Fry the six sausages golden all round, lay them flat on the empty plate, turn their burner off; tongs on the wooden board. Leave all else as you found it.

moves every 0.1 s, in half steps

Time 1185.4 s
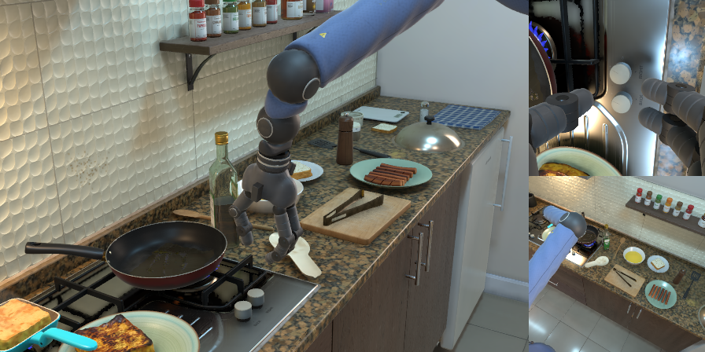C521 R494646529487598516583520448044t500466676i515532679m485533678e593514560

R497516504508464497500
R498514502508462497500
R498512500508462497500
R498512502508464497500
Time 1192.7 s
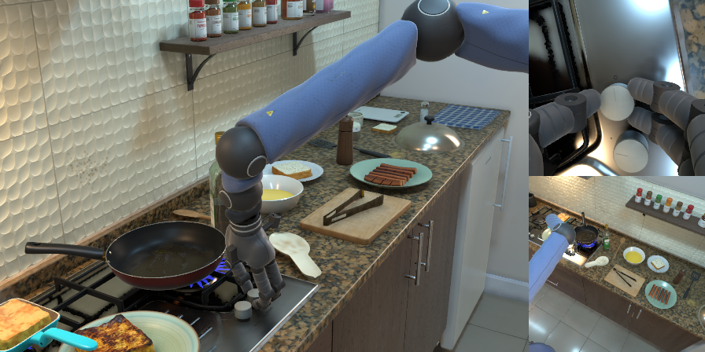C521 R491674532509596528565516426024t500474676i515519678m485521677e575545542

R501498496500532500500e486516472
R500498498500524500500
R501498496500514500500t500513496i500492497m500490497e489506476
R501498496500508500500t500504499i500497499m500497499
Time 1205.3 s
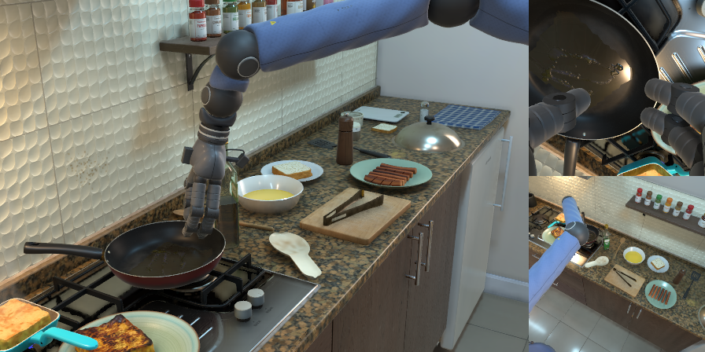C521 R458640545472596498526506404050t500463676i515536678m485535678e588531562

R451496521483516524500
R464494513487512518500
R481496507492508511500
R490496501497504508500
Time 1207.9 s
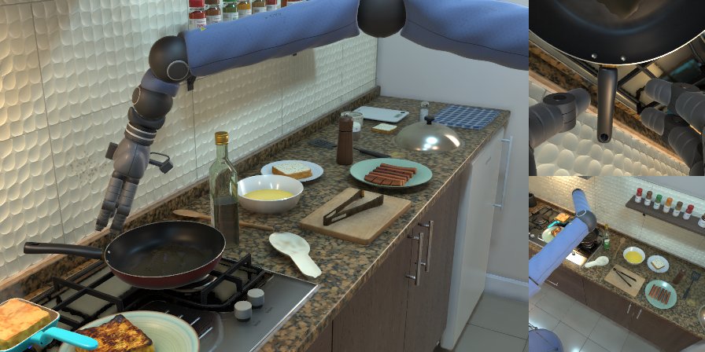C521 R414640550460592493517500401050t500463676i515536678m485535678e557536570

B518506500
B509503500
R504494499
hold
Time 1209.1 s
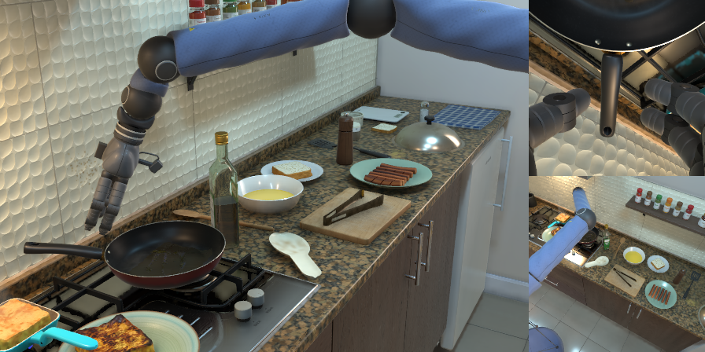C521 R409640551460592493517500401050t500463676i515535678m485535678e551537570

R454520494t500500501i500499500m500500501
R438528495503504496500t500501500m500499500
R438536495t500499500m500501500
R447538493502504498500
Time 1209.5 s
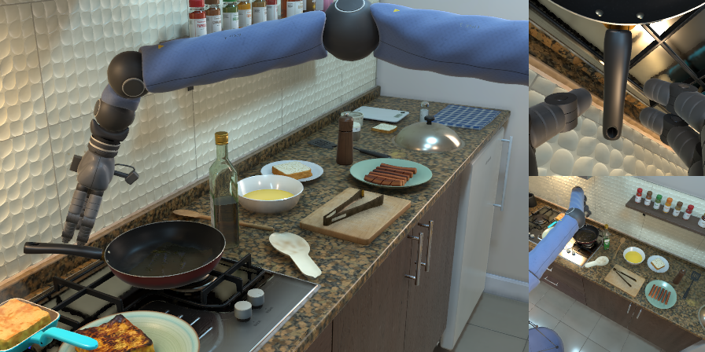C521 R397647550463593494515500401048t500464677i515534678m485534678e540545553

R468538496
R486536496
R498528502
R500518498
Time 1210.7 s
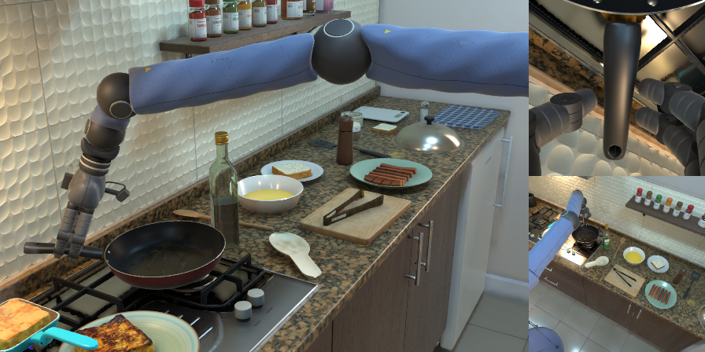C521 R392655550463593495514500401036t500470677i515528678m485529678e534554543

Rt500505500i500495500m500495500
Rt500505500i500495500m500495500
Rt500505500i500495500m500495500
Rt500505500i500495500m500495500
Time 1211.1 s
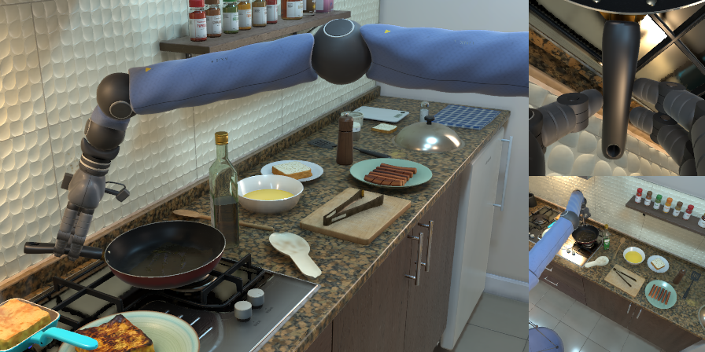C521 R392655550463593495514500401025t500476677i515524678m485523678e534554543

Rt500501500i500499500m500495500
Rt500501500i500499500m500499500
Rt500511496i500491497m500493497
Rt500521491i500484494m500486494
Rt500528487i500478491m500480492
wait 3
R505498497500500500500
hold
hold
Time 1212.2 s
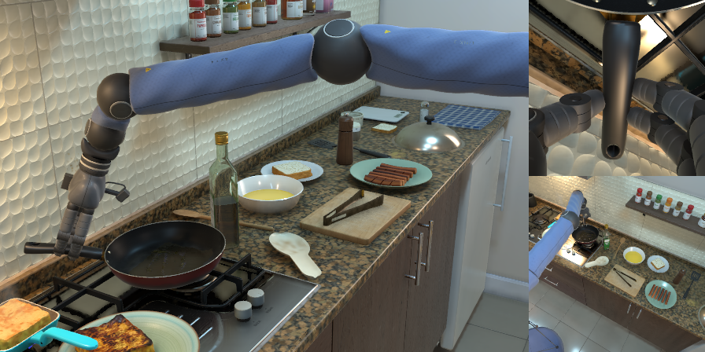C521 R392655550463593495514500401021t500478676i515522678m485521677e534554544

R505496497
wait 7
R512496500500502500500
R522496503500506500500
R535496509500514500500
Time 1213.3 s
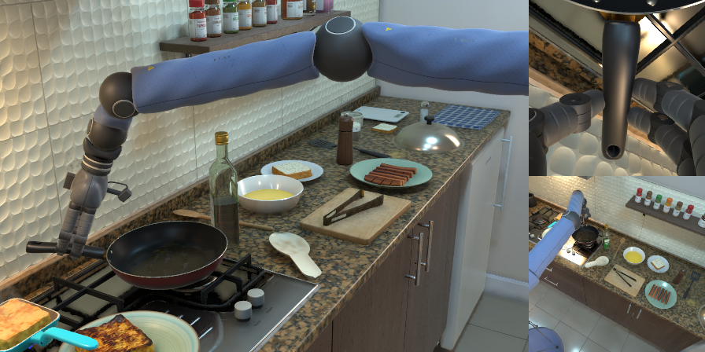C521 R394655551463593496512500401021t500478676i515522678m485521677e536553547

R545496510500518500500
R551494513500520500500
R553494513500522498500
R553496511500522498500e521494535
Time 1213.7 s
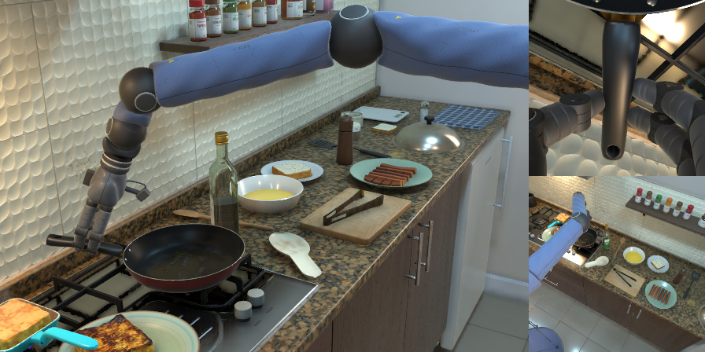C521 R403655554462592501499500400021t500478676i515522678m485521677e544549561

R551496511500520498500e525492536
R551496513500522498500e526496534
R553496513500522498500e524498532
R553496513500522498500
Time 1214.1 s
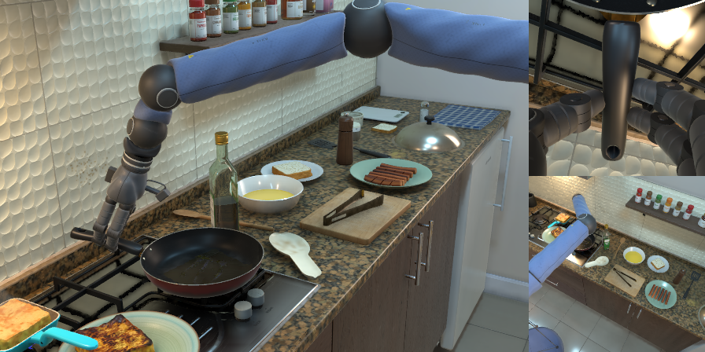C521 R414654557462592507483500402021t500478676i515522678m485520677e551546571

R551496513500522498500
R551498513500522498500
R551496513500520498500
R553494513498522498500
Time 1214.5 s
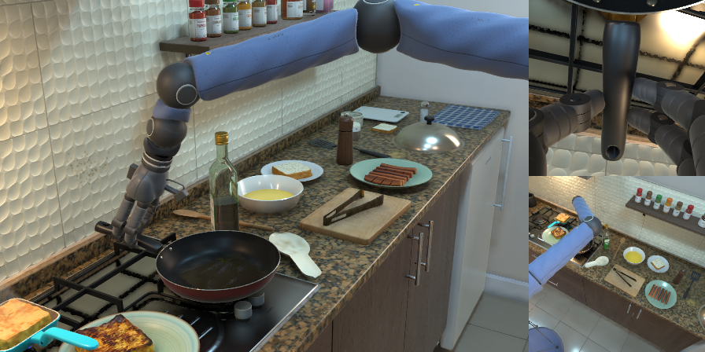C521 R426654562464592514465500406021t500478676i515522678m485520677e557545579

R551494513498522498500
R549494511500520498500
R545494510500518498500e514496514
R533494507500514498500
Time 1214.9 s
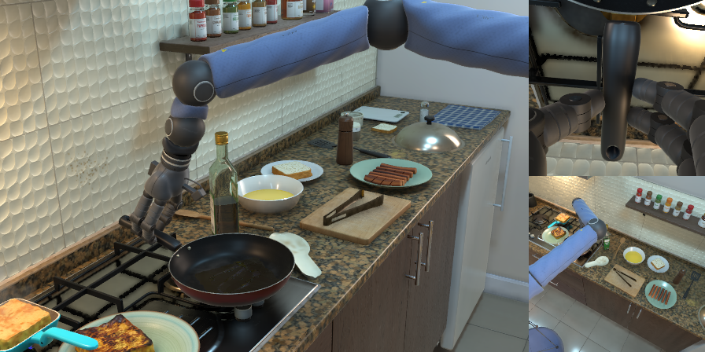C521 R436654565467592519451500413021t500478676i515522678m485520677e563545585

R522494503500508498500
R512496500500504498500
hold
hold
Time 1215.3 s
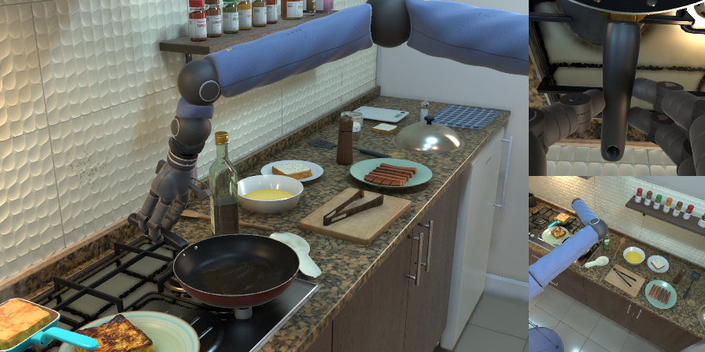C521 R439654566468592520447500415021t500478676i515522678m485520677e564544586

hold
Rt500513495i500489496m500490497
Rt500501500i500499500m500499500
Rt500499500i500501500m500501500
Rt500498500i500503500m500503500
Rt500497500i500504500m500504500
Rt500492500i500508500m500509500
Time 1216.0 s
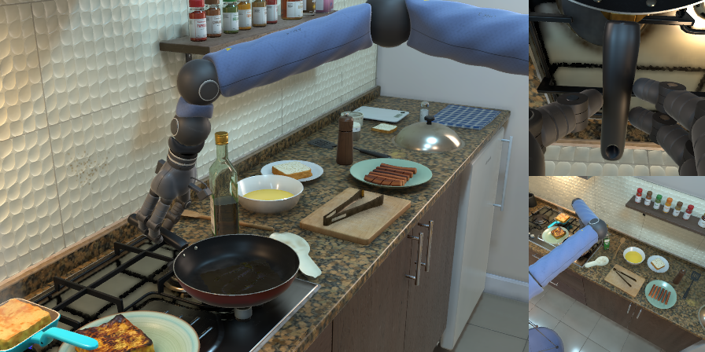C521 R439654566468593520447500415027t500475677i515525678m485523678e563544585

Rt500489500i500510500m500511500
hold
Rt500495500
hold
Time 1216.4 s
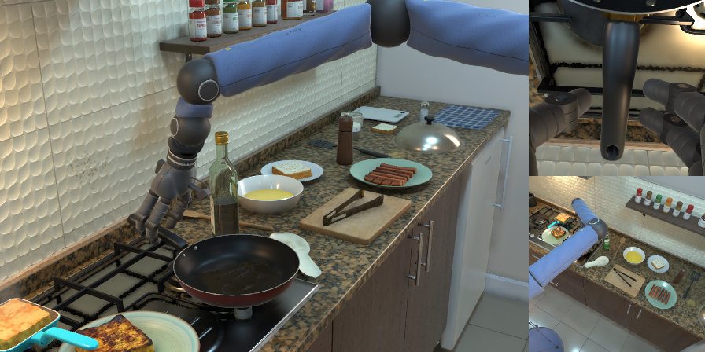C521 R439654566468593520447500415046t500465677i515534678m485533678e563544585

hold
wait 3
R500484498
R500466498
R509444493
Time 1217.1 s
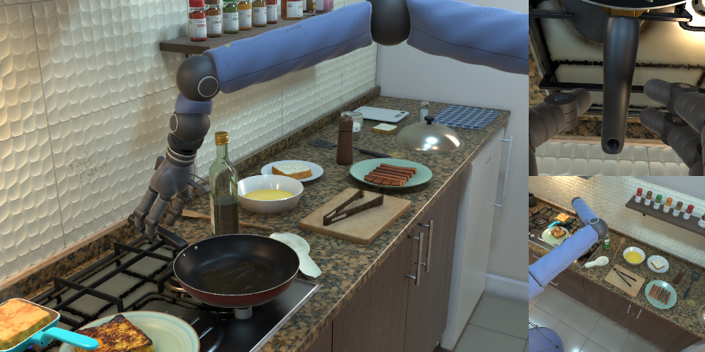C521 R439651566468593520447500415048t500464677i515535678m485534678e564542586

R522430485498500498500
R542432472497500495500e517464508
R567454455497500494500e520470513
R584472445495500491500e526482520
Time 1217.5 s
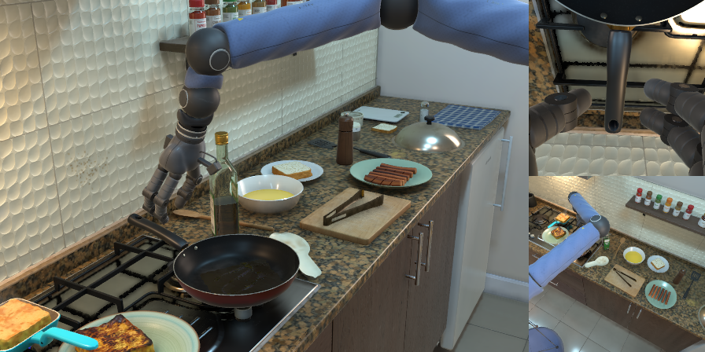C521 R448638560470594518447500415048t500464677i515535678m485534678e569534589

R591478442495500489500e526480518
R591480442495500489500e521460507
R591478438493500489500e523450505
R591478438493500489500e524438499
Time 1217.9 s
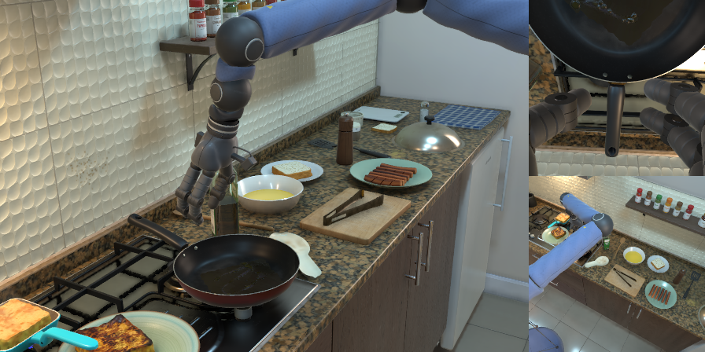C521 R467634548476596515447500415048t500464677i515535678m485534678e575526592

R593480440493500489500e522446499
R591478442493500489500e523442495
R589480444493500489500e521450495
R573484452495500489500
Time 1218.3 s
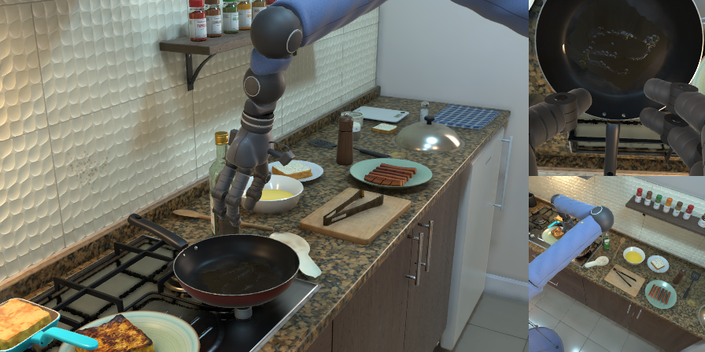C521 R484631538481597512447500415048t500464677i515535678m485534678e581512591

R551490465495500491500
R529492480
hold
R505498495
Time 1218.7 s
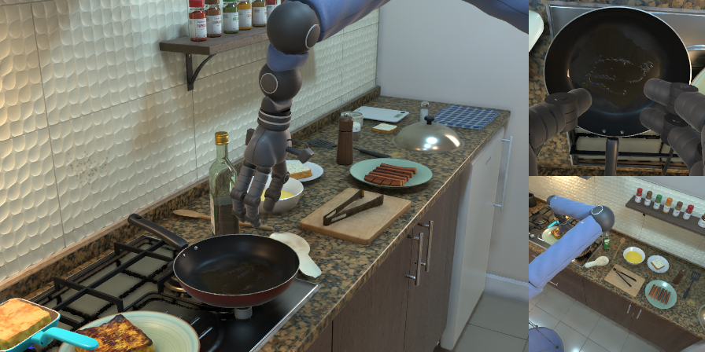C521 R494629532485598509447500415048t500464677i515535678m485534678e583511592

hold
hold
hold
hold
R498498498
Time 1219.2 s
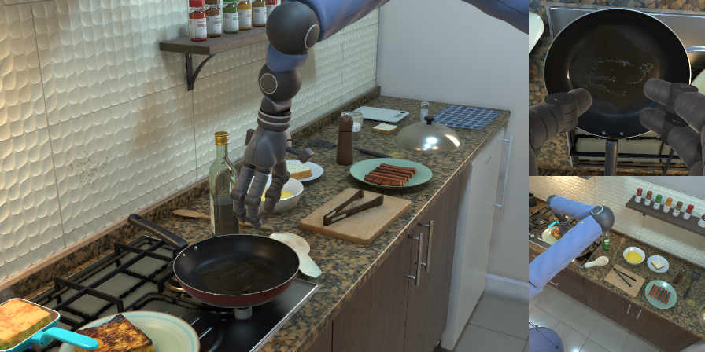C521 R494629532485598509447500415048t500464677i515535678m485534678e582511592

hold
hold
R501496496
hold
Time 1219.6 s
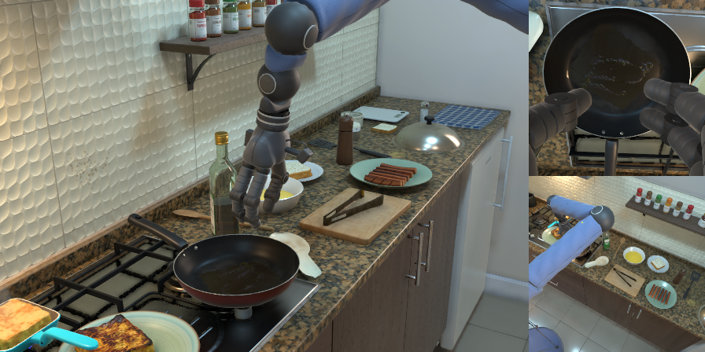C521 R494629532485598509447500415048t500464677i515535678m485534678e582511592

hold
hold
hold
hold
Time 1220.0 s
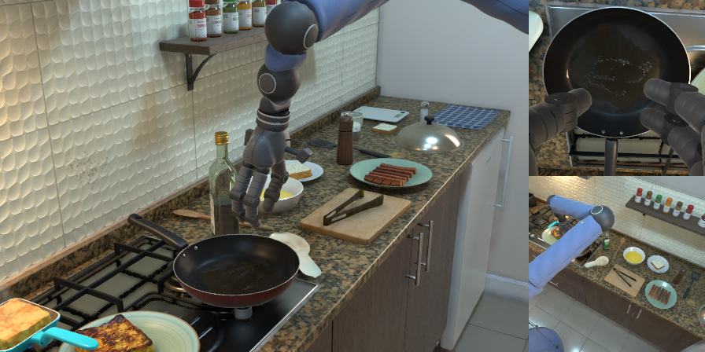C521 R494629532485598509447500415048t500464677i515535678m485534678e582511592

hold
hold
hold
hold
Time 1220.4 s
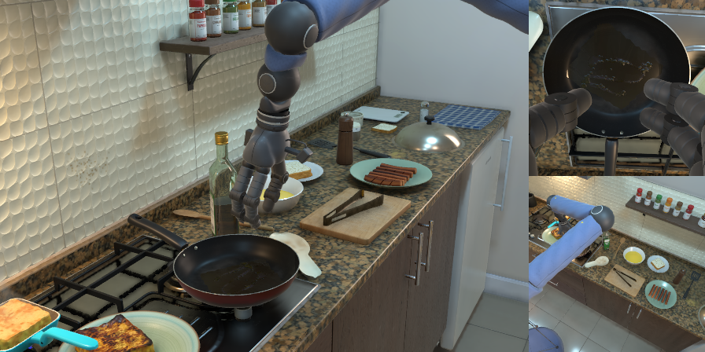C521 R494629532485598509447500415048t500464677i515535678m485534678e582511592

done
